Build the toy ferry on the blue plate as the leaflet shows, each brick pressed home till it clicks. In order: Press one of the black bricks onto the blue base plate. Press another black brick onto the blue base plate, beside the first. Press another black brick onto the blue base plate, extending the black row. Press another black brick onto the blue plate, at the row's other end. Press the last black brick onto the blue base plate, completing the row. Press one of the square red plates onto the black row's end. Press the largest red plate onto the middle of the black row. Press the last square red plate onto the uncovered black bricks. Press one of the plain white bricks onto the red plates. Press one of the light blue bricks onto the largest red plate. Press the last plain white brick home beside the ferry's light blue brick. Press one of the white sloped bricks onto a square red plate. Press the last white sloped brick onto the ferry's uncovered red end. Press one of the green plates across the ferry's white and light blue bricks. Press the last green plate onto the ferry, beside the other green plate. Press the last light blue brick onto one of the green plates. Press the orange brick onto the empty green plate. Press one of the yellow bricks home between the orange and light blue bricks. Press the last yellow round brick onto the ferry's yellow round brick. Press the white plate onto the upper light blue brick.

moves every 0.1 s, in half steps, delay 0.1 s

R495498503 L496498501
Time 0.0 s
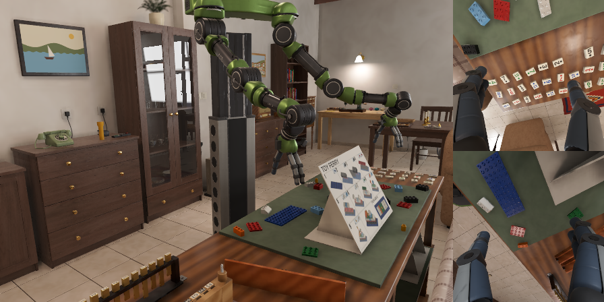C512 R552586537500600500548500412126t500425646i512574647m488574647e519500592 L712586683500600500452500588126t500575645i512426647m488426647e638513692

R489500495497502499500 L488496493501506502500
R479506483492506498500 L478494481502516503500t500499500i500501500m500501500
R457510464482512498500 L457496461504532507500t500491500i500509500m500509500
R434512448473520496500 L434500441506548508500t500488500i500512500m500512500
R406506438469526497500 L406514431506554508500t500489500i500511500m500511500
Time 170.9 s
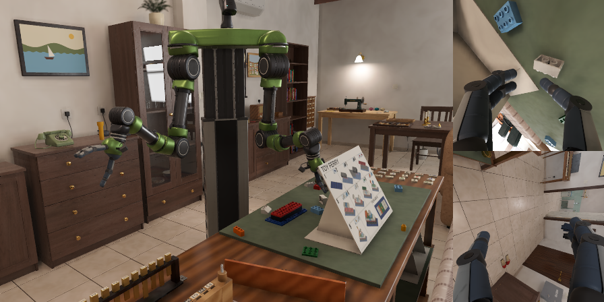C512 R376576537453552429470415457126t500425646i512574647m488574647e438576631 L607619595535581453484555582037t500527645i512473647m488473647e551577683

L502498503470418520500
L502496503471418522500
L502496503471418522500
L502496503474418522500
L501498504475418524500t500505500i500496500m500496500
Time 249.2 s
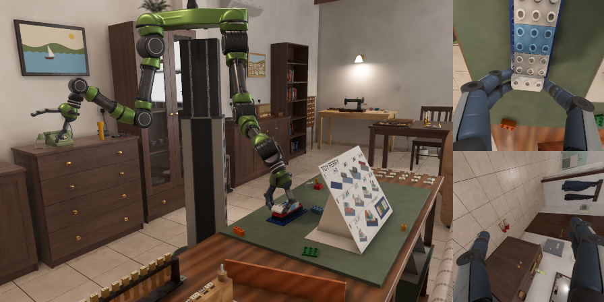C512 R296546614433552447458415469126t500425646i512574647m488574647e384546685 L548623553497600501574503433041t500527643i512469646m488469646e519539644

L502496499499498498500
L502494496
L503498498
L503504501500498500500
L504508502
L506508501
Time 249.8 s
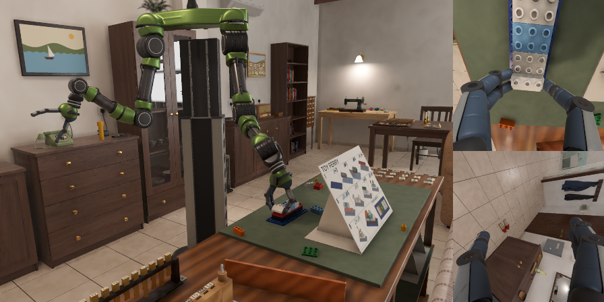C512 R296546614433552447458415469126t500425646i512574647m488574647e384546685 L549623552497600500575502434041t500527643i512469646m488469646e520539643

L504506502
L502502503
L499502506
hold
hold
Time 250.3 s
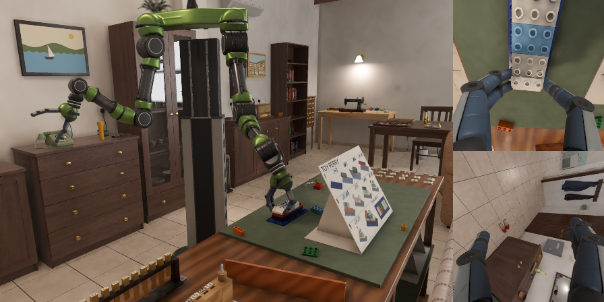C512 R296546614433552447458415469126t500425646i512574647m488574647e384546685 L549625552497600500575502434041t500527643i512469646m488469646e520539643

L499502503
L499506503
L499512503
L499518503
L499522503
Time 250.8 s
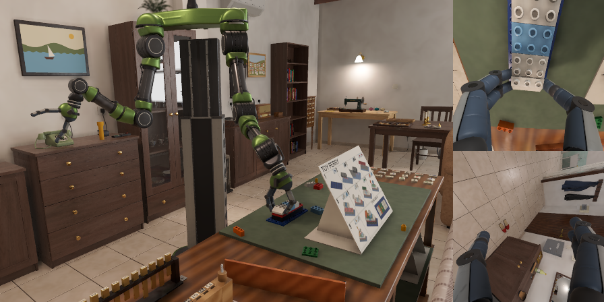C512 R296546614433552447458415469126t500425646i512574647m488574647e384546685 L549625552498600500575502434041t500527643i512469646m488469646e520538642

L501528504
L499530506
L499526506
L499526506
hold
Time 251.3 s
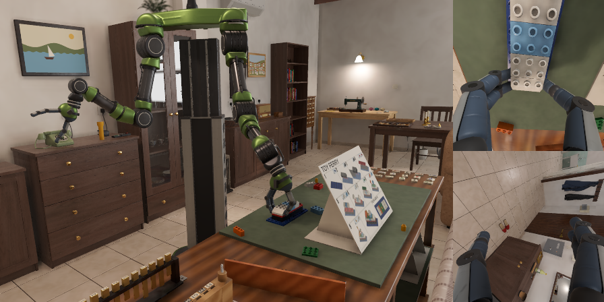C512 R296547614433552447458415469126t500425646i512574647m488574647e384546684 L549626552498600500575502434041t500527643i512469646m488469646e520538641

hold
L501510504
L499498503t500482495i500517496m500517496
L499496503t500494499i500506499m500506499
Lt500501500i500499500m500499500
Lt500502500i500498500m500498500
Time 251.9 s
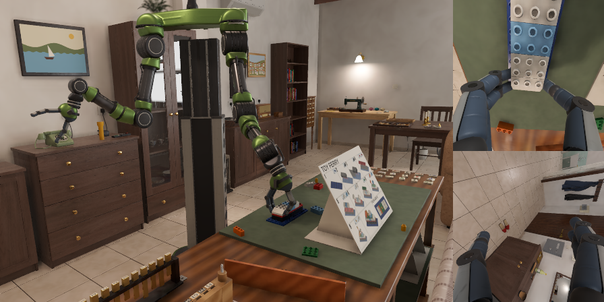C512 R296547614433552447458415469126t500425646i512574647m488574647e384546684 L549626552497600501575502434042t500528644i512468646m488468646e520539642

Lt500503500i500497500m500497500
Lt500503500i500496500m500496500
L501498502t500507501i500496500m500496500
Lt500509501
Lt500506501
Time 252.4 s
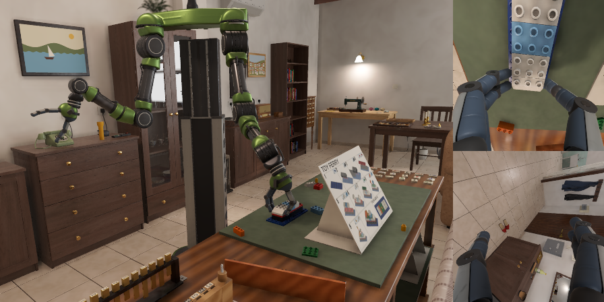C512 R296546614433552447458415469126t500425646i512574647m488574647e384546684 L549626552497600500575502434053t500534644i512464646m488464646e520539643

Lt500503501
hold
hold
L501496502
L501480502
L503462505500498500500
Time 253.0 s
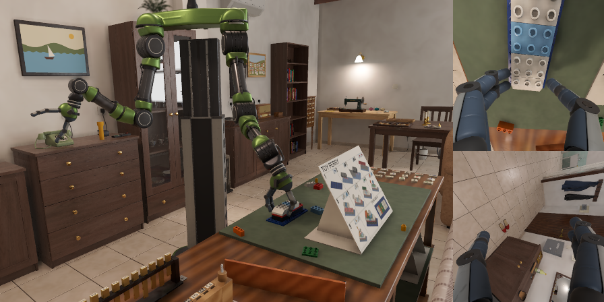C512 R296546614433552447458415469126t500425646i512574647m488574647e384546685 L549625552497600500575502434059t500539645i512463646m488463646e520539643

L520448523501492502500
L540446548504486502500
L566448576505476504500
L582452597508470504500
L591456610508468504500
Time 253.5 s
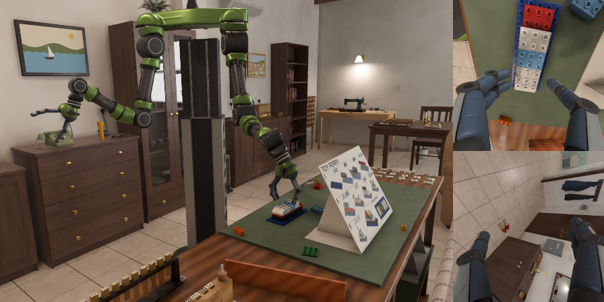C512 R296546614433552447458415469126t500425646i512574647m488574647e384546685 L556615560496600502581504442059t500539645i512463646m488463646e520542650

L590460616507468503500
L586460618506468501500
L585460619504466499500
L581458621504466499500
L580458622503466498500
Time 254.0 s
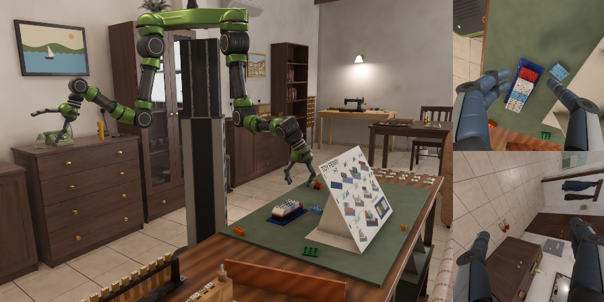C512 R296546614433552447458415469126t500425646i512574647m488574647e384546685 L575606585493600504593508463059t500539645i512463646m488463646e521546664

L576458625503466498500
L575456626502466496500
L571454628501464494500
L569452627500464493500
L564450628499462491500
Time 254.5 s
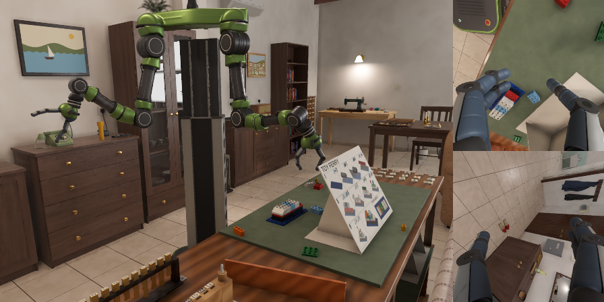C512 R296546614433552447458415469126t500425646i512574647m488574647e384546684 L593596614495600502599505491059t500539645i512463646m488463646e518548676

L562450629498462489500
L558448630497462488500
L555448629497464488500
L547452617498466487500
L540458603498470487500
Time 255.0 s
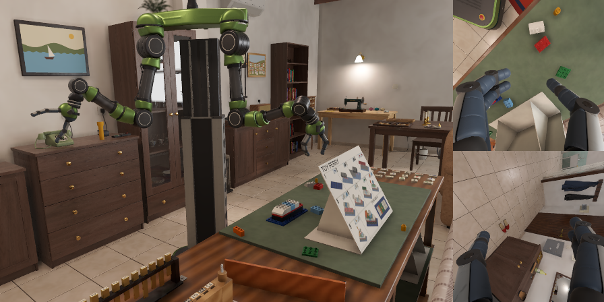C512 R296546614433552447458415469126t500425646i512574647m488574647e384546684 L605585641502600499598498518059t500539645i512463646m488463646e514548681

L530468576498476489500
L520478554497484492500
L511488531499492496500
hold
hold
